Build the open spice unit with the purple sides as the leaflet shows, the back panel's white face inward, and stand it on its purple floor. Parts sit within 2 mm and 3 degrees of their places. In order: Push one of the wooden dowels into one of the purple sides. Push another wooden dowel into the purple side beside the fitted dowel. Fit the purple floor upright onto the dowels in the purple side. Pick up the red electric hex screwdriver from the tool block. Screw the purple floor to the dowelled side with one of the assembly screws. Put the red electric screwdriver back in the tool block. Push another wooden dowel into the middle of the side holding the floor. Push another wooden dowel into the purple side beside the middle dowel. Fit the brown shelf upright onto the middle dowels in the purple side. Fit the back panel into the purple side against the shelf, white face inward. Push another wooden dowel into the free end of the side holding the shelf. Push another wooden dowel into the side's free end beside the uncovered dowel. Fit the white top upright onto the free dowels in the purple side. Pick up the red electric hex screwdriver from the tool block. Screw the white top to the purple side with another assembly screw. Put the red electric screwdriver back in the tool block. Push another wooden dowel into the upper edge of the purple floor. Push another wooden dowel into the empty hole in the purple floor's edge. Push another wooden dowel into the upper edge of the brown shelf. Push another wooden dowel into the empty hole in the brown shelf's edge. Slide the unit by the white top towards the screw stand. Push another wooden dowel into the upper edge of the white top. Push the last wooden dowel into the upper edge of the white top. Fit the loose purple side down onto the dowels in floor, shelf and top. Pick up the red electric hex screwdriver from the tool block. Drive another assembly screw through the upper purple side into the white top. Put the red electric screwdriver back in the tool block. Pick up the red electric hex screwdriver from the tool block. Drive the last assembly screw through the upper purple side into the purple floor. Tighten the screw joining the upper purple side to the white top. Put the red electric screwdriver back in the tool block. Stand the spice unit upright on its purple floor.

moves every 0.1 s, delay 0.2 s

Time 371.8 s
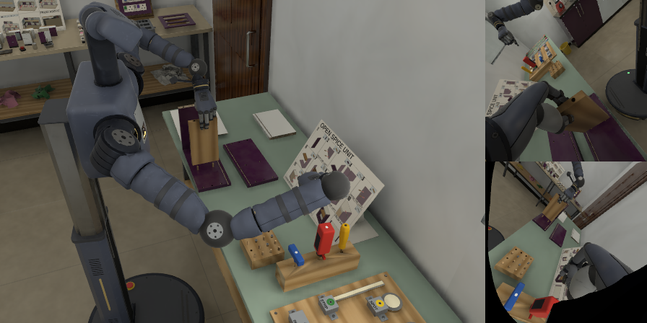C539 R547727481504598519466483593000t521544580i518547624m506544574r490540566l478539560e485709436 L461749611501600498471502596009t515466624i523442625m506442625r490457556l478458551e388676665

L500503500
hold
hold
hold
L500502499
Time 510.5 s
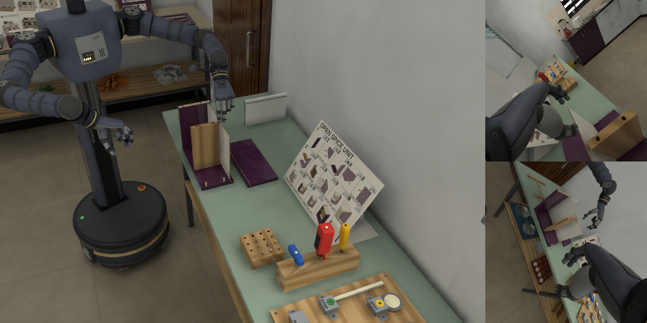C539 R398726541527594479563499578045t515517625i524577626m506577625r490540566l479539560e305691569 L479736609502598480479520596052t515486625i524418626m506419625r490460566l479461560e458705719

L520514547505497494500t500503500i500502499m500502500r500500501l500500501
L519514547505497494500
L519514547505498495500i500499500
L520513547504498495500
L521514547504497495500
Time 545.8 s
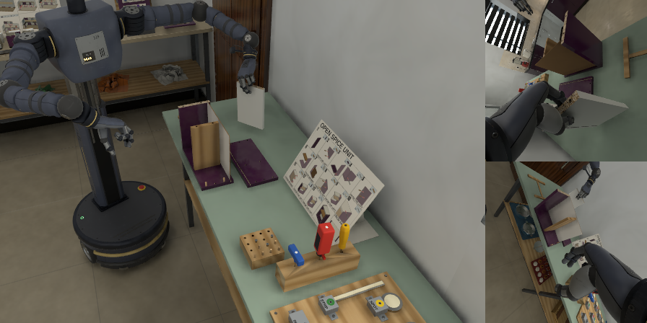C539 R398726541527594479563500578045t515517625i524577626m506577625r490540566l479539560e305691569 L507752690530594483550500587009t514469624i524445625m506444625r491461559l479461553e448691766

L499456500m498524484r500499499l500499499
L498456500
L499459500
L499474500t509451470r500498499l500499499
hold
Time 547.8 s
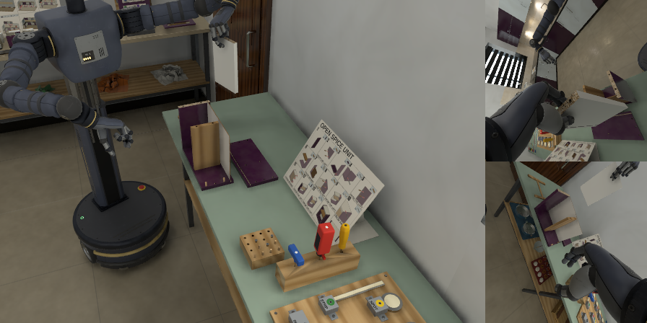C539 R397726541527594479563499578045t515517625i524577626m506577625r490540566l479539560e305690568 L480684659522594475575500566009t514469624i524445625m506444625r490457556l478458551e457677744

Lt509451471i493527485
L499499500
hold
R506507506501502496500 L497495489499500500500
R519522516503505489500 L495490469498498502500
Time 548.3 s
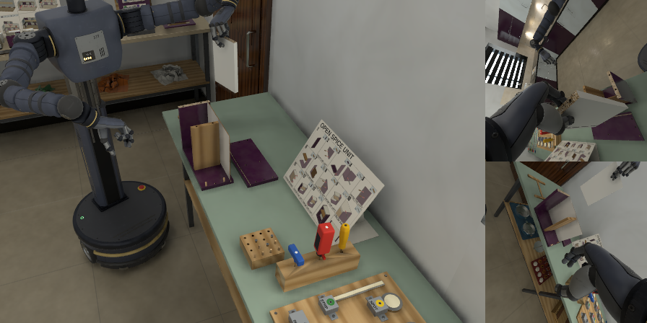C539 R398726541527594479563500578045t515517625i524577626m506577625r490540566l479539560e305690569 L480684659522594474575500566009t514469624i524445625m506444625r490457556l478458551e457677743

R527534522504506485500 L492485452497497504500
R529537522504507483500 L490484445497497504500
R530536523505508482500 L490484445497497504500
R530536525505508482500 L490483448496497503500
R531535527504507482500e501539512 L491483451496497503500
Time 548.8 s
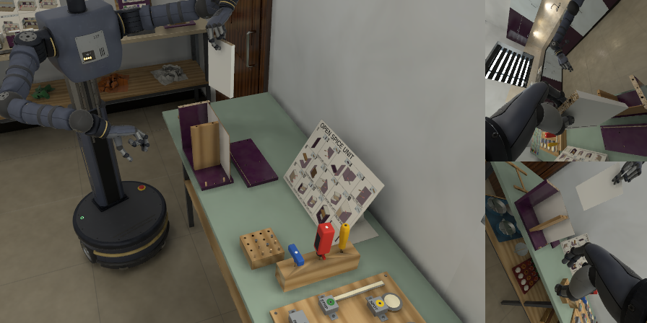C539 R410739551545587481568481571045t515517625i524577626m506577625r490540566l479539560e302702570 L477678638518594472572507569009t514469624i524445625m506444625r490457556l478458551e458673729

R531535527504508482500 L492484451496496504500
R523528521503506486500 L492485449496496504500e487485456
R510514509 L491486447496496503500e484484456
R501502501500501498500 L491497450498492503500e485492463
R499499500 L492513456500487502500e490502475
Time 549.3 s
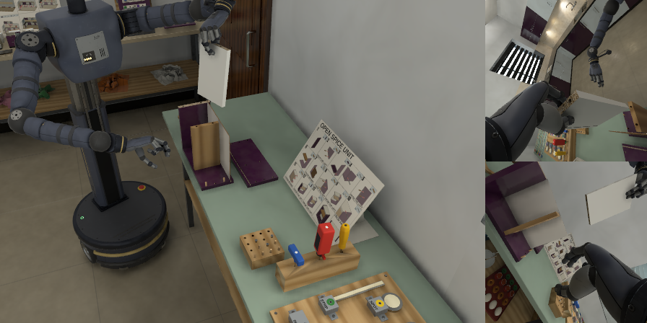C539 R425755563564574480568457560045t515517625i524577626m506577625r490540566l479539560e303723576 L474671613513594467567516572009t514469624i524445625m506444625r490457556l478458551e455667705

L497529467501483500500i493528484e499510491
L501538480502482499500e505514505
L504544489503481499500
L504546493504481498500
L502546492504481498500
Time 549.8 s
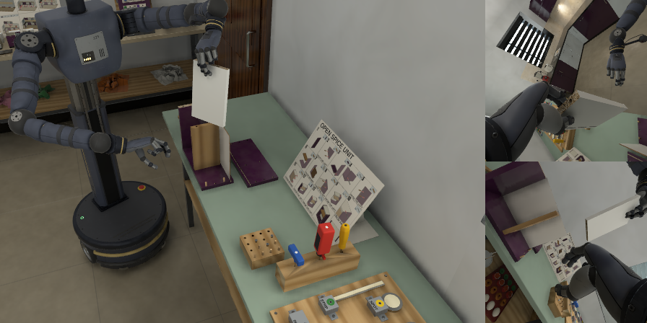C539 R425756563565573480567456559045t515517625i524577626m506577625r490540566l479539560e303724577 L471683591519594473545516588009t514469624i524445625m506444625r490457556l478458551e451668693

L500546491504481498500
L501545491505481498500e499506496
L502545492505482498500e497504491
L502545492504482499500e495505487
L502546491504481499500
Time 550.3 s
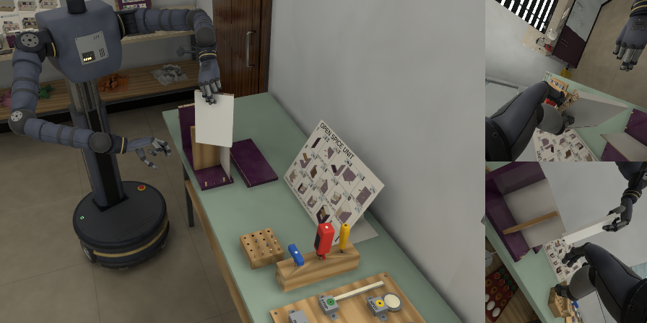C539 R425756563565573480567456559045t515517625i524577626m506577625r490540566l479539560e303724577 L474708587529595490511507599009t514469624i524445625m506444625r490457556l478458551e453674694

L503544491504481498500
L502544491504481498500
L502544491504482498500
L502544492504484499500
L502540495503488499500e486517478
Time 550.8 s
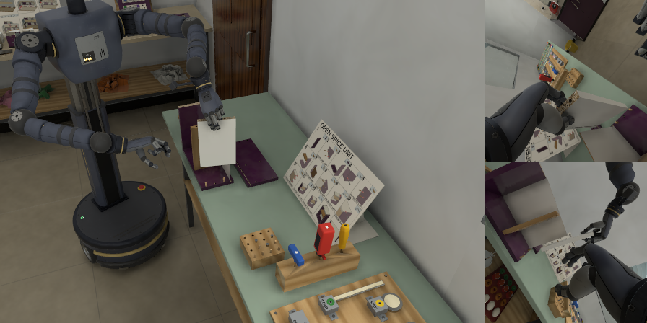C539 R426756563565573480567456559045t515517625i524577626m506577625r490540566l479539560e303724577 L475731584531595506480500598009t514469624i524445625m506444625r490457556l478458551e448679684

L500533498e492514487
L500521500500498499500e496508494
L500509501e498504497
Le500500500
hold
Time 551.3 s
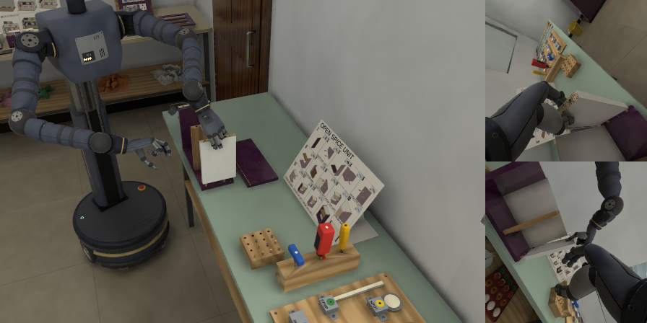C539 R426756563565573480567456559045t515517625i524577626m506577625r490540566l479539560e303724577 L476751581531594516463496593009t514469624i524445625m506444625r490457556l478458551e443688674

hold
hold
hold
hold
hold
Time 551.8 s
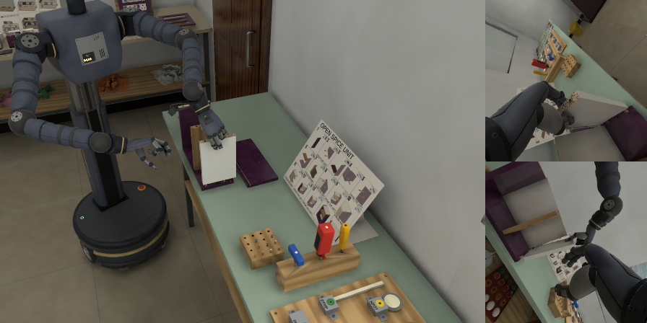C539 R426756563565573480567456559045t515517625i524577626m506577625r490540566l479539560e303725577 L476751581531594516463496593009t514469624i524445625m506444625r490457556l478458551e443688674

hold
L497498502500498501500
L495498503499497501500t509452471i493529483
L495499504498498501500
L496500505
L498499506500499500500
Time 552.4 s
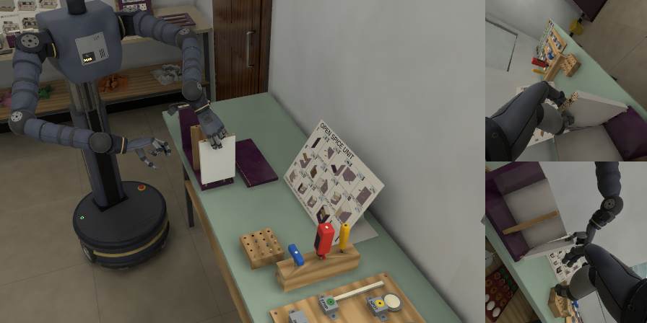C539 R426756563565573480567456559045t515517625i524577626m506577625r490540566l479539560e303725577 L475751582530594516461497592009t514469624i524445625m506444625r490457556l478458551e443688675

L499498504
L499499503
L500499502
hold
L501498501
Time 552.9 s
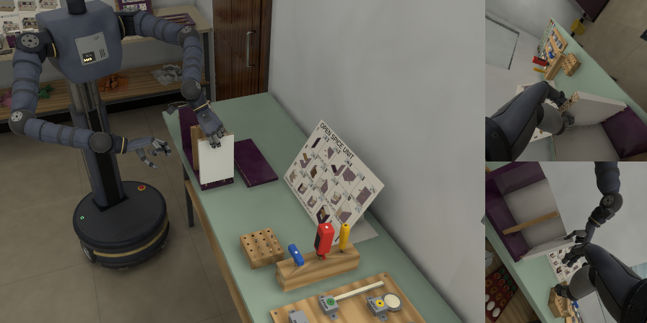C539 R426756563565573480567456559045t515517625i524577626m506577625r490540566l479539560e303725577 L474751584529594515460497592009t514469624i524446625m506445625r490457556l478458551e445687677

L501499501
L501499501
L501499502
hold
L498498502
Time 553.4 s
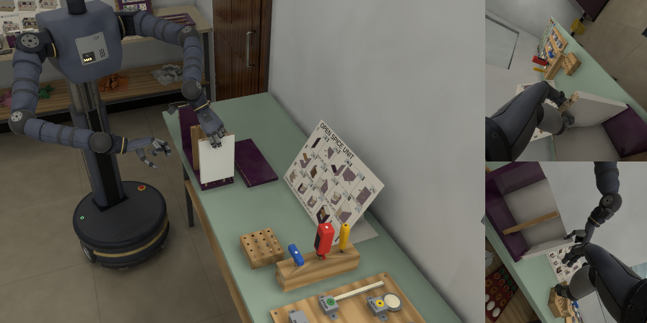C539 R426756563565573480567456559045t515517625i524577626m506577625r490540566l479539560e303725577 L475752584529594516460497592009t514469624i524446625m506445625r490457556l478458551e445687678

L496498502499500500500
L497498503498500499500
L497498504
L497498505498500499500
L498498505498500499500
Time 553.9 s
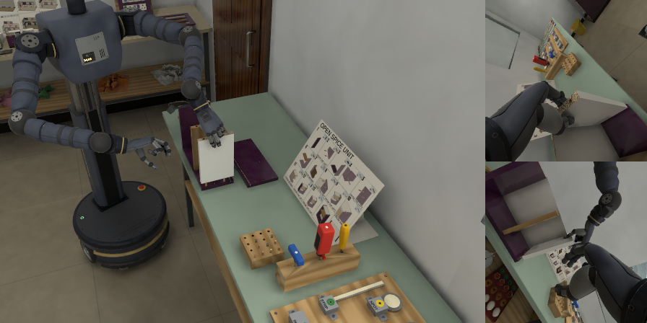C539 R426756563565573480567456559045t515517625i524577626m506577625r490540566l479539560e303725577 L474751585529594514460499592009t514469624i524446625m506445625r490457556l478458551e446687679

hold
hold
hold
L499501500
L500502500
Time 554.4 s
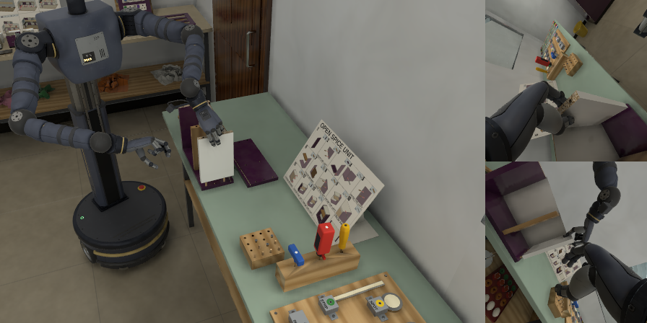C539 R426756563565573480567456559045t515517625i524577626m506577625r490540566l479539560e303725577 L474751587531594512460501592009t514469624i524446625m506445625r490457556l478458551e448687682

L500503500
L499503500
L499503500
L499503500
L499504501
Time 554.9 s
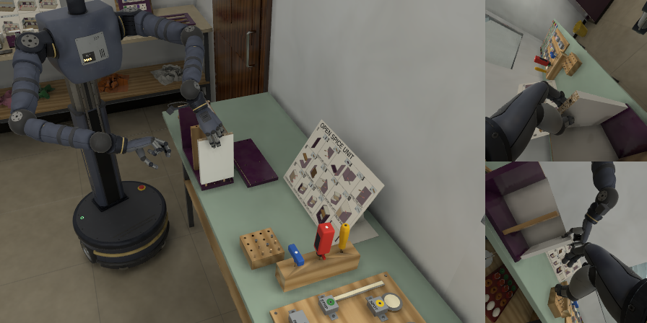C539 R426756563565573480567456559045t515517625i524577626m506577625r490540566l479539560e303725577 L474753586530594512460501592009t514469624i524446625m506445625r490457556l478458551e447688681

L499506501
L500506501
Lt509452472i493530482m498523485
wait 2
L499509502
L498514503501500501500
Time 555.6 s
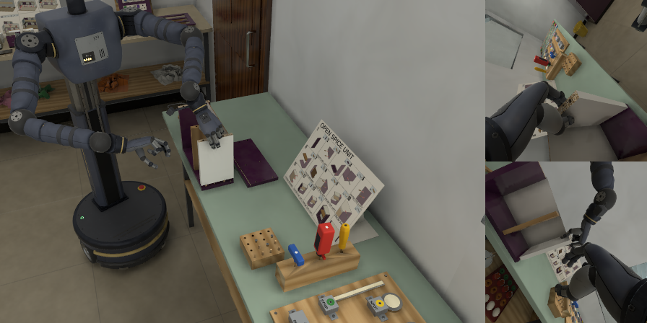C539 R425756563565573480567456559045t515517625i524577626m506577625r490540566l479539560e303725577 L474754586531594512460502591009t514469624i523446625m507445625r490457556l478458551e447689681

L497517505502501501500
L497520505503501502500
L497523506503500502500
L496525507503500502500t509451470i494526486
L496528508504500502500
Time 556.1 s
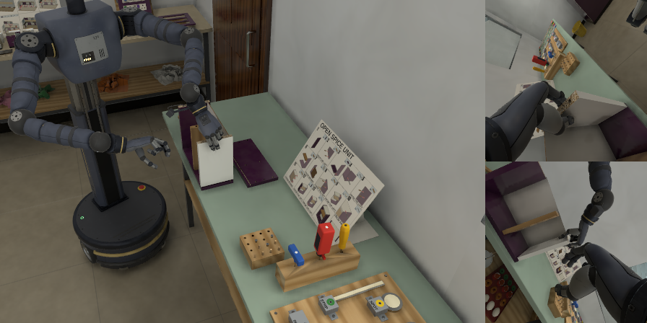C539 R425755563566573480567456559045t515517625i524577626m506577625r490540566l479539560e303725577 L473757587530595512460501592009t514469624i523445625m507445625r490457556l478458551e447690681

L497531509
L496534509504500503500e499511500
L496539510505500503500e498513499
L495543511506501503500e498516499
L495546512506501504500e499518501
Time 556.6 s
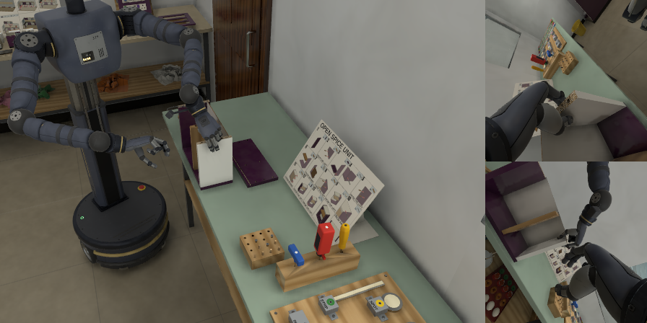C539 R424755564566573480567456559045t515517625i524577626m506577625r490540566l479539560e303725577 L472758588530595513460500591009t512467623i524444626m506443624r490457556l478458551e447691681

Le499514500
L497540512
hold
hold
hold
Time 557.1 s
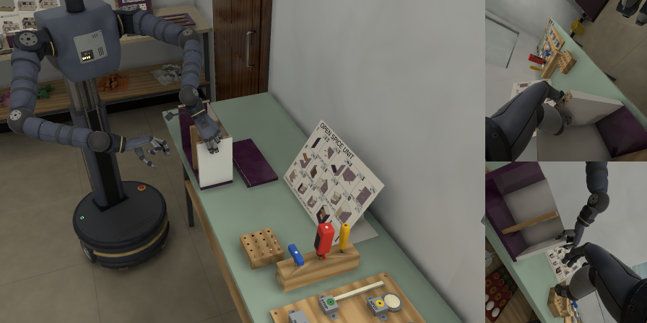C539 R424755564566573480567456559045t515517625i524577626m506577625r490540566l479539560e303724577 L472760588530594514460499592009t510466623i524443626m506442624r490457555l478458551e446691680

L497530509504500503500
L498520506502500502500
L499510503501501501500
L499502501500501501500t509462481i495522490m498519490
L499501501t502486496i498508497m499507497
Lt499501500i500499500m499500500
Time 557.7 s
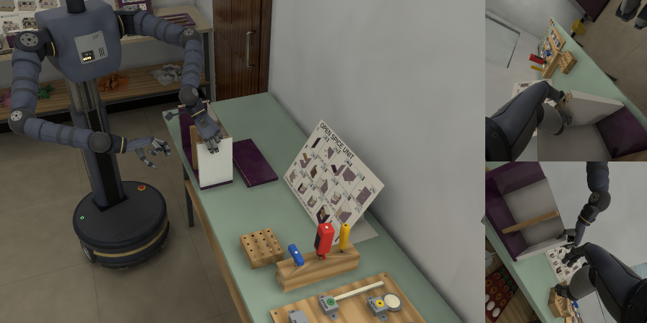C539 R425756563566573480567456559045t515517625i524577626m506577625r490540566l479539560e303724577 L472760588530594514460500591009t510466623i525443626m507442625r490457556l478458551e447691681

Lt499501500i500498500m499498500
R499500500 L499502501t500502499i500497499m500497499
Lt500503499i500497499m500497499
L500501501t503511500i500486499m500488500r500500503l500501504
Lt504509501r500501504l500501503
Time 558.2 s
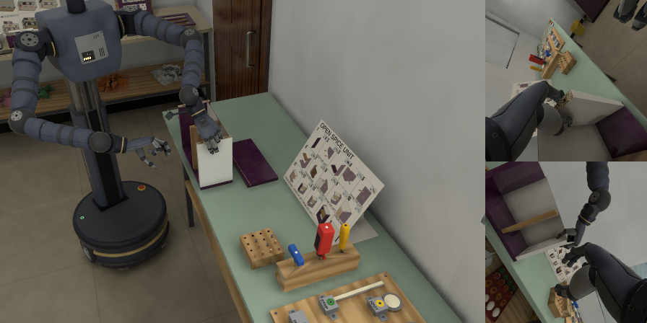C539 R425755563566573480567456559045t515517625i524577626m506577625r490540566l479539560e303724577 L471760588530595514460499592015t510469623i524440626m507439625r490457556l478458551e447691681

L500500500500500499500i499492500m500493501r500502509l501502506
Lt502501501l500500503
L500499500500500500500t502500501r499500507l500499503
L497489499i500501500r499500507l500500502
L493478497r500501506
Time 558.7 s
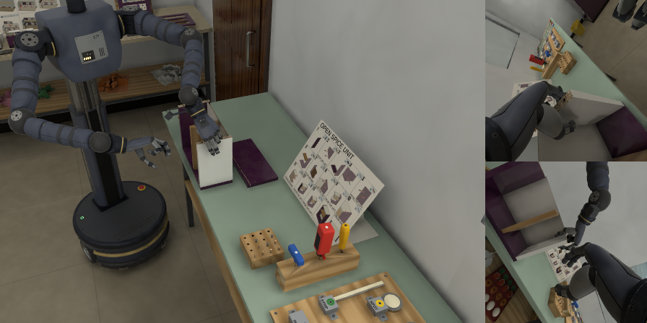C539 R425755563565573480567456559045t515517625i524577626m506577625r490540566l479539560e303724577 L471760588530594514460500592036t514478624i524428626m507428625r490459563l478460556e447691681

L490470495r500501501
L490471496l501500501e498482497
L494482498r500499497l501500501
R500500500 L498494499r500500498
Ll500501501
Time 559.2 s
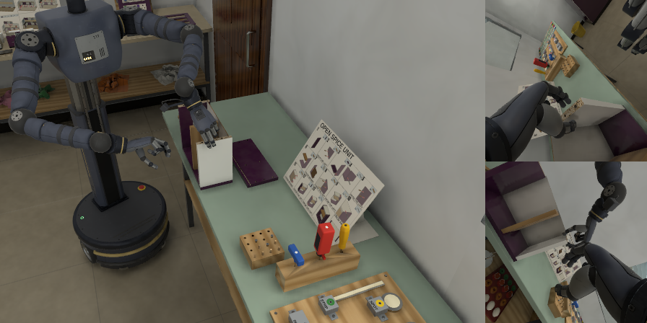C539 R425756563565573480567456559045t515517625i524577626m506577625r490540566l479539560e303724577 L468749586530594513460500592035t515478624i524428626m507429625r490460569l478460558e447685681

Lr500500499
hold
hold
hold
hold
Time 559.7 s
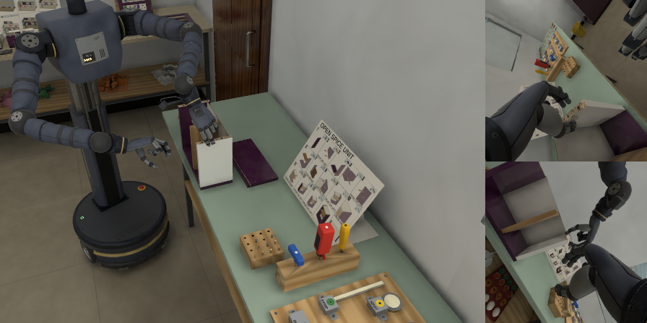C539 R426756563565573480567456559045t515517625i524577626m506577625r490540566l479539560e303725577 L468747586530594514460499592035t515478624i524428626m507429625r490460567l478461559e447684680

hold
L500501500
hold
hold
hold
L500484501
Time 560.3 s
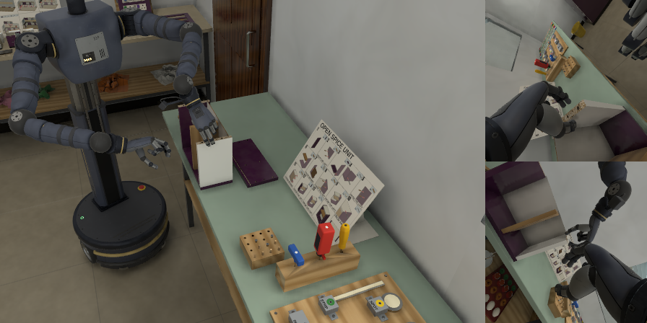C539 R425756563565573480567456559045t515517625i524577626m506577625r490540566l479539560e303725577 L467748586530594514460499592035t515478624i524428626m507429625r490460567l478461560e447684680

L500468501
L500460501
L499461500
L500460500e498479501
L500464500
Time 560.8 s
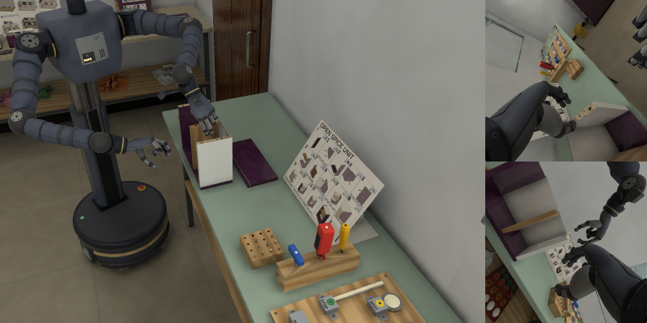C539 R425756563565573480567456559045t515517625i524577626m506577625r490540566l479539560e303725577 L467735586530594513460500592035t515478624i524428626m507429625r490460567l478461560e447679682

L500478500
L500493500
hold
hold
B500500499
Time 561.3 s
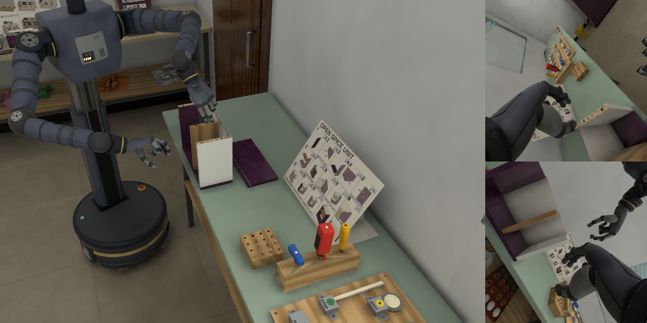C539 R425756563565573480567456559045t515517625i524577626m506577625r490540566l479539560e303724577 L467722586530594514460499592035t515478624i524428626m507429625r490460567l478461560e446672682

B500500491
B500500475
R498500499 B500500457
L497500497 B500500444
R496500498 B500500436
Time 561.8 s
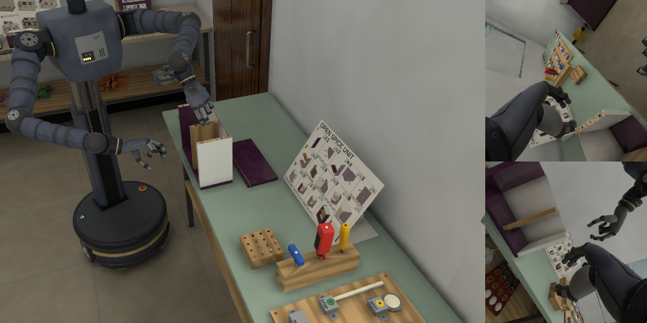C539 R422756561565573478569456557045t515517625i524577626m506577625r490540566l479539560e299724578 L464723582530595512463500593035t515478624i524428626m507429625r490460567l478461560e446672678

B500500433
L499499501 B500500436
B500500444
B500500456
L502500501 B500500472
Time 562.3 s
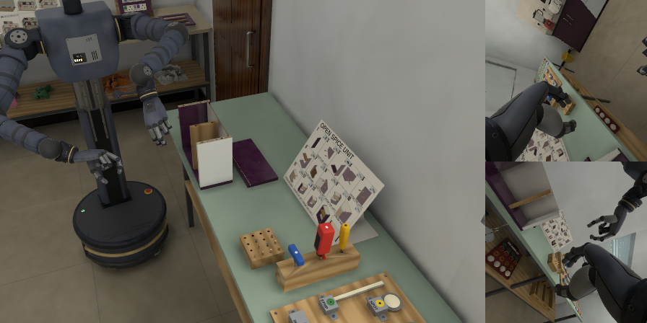C539 R382756540557573462581456538045t515517625i524577626m506577625r490540566l479539560e271724587 L429723549533594505487499599035t515478624i524428626m507429625r490460567l478461560e437672651

R502500500 L502500501
R504500501 L504500502 B504500500
B511500502
B519500501
B527500500
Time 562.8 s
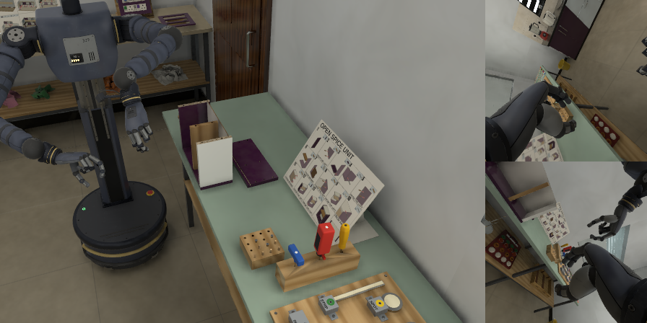C539 R371756536555573458584456532045t515517625i524577626m506577625r490540566l479539560e262724591 L418722543533594502494499600035t515478624i524428626m507429625r490460567l478461560e432672640

B534500500
B540500500
B545500500
R501500500 B551500500
B556500500
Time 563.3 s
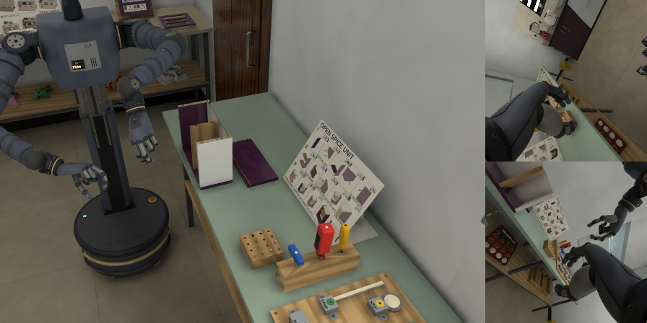C539 R378756519555573458584456533045t515517625i524577626m506577625r490540566l479539560e268724577 L426722526533594502494499600035t515478624i524428626m507429625r490460567l478461560e438672626

B560500500
B563500500
B565500500
B566500500
L500500501 B566500500
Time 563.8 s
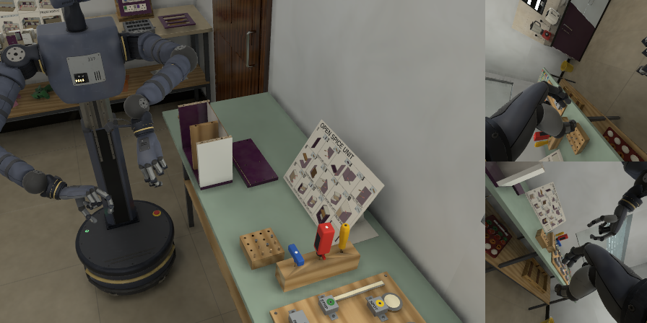C539 R390756490555573459584456533045t515517625i524577626m506577625r490540566l479539560e279724548 L437723497533594502494499600035t515478624i524428626m507429625r490460567l478461560e449672598

B566500500
B565500500
B563500500
B560500500
B556500500
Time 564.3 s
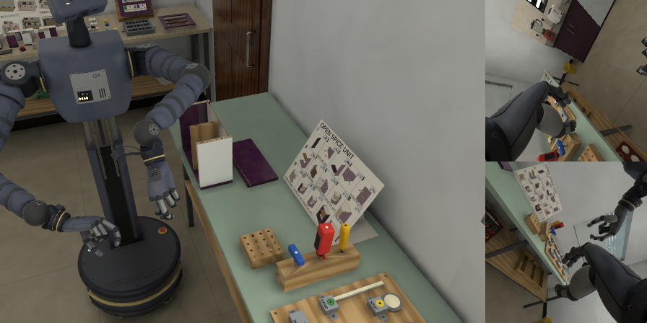C539 R403756457554573459584456533045t515517625i524577626m506577625r490540566l479539560e292724515 L450723464533594503494499600035t515478624i524428626m507429625r490460567l478461560e462672565

B552500500
B547500500
B540500500
B534500500
B527500500
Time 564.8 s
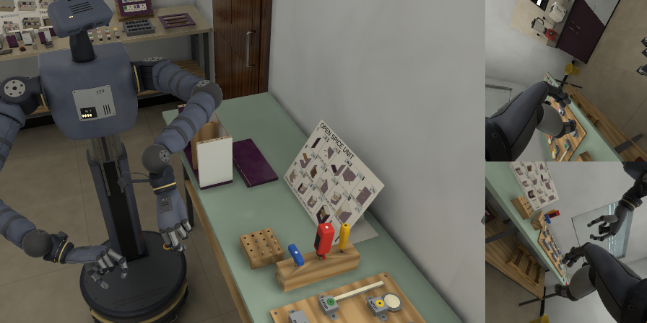C539 R413756430554573459584456533045t515517625i524577626m506577625r490540566l479539560e302724488 L461723437533594503494499600035t515478624i524428626m507429625r490460567l478461560e473672537

B520500500
B512500500
hold
B501500503
B500500509
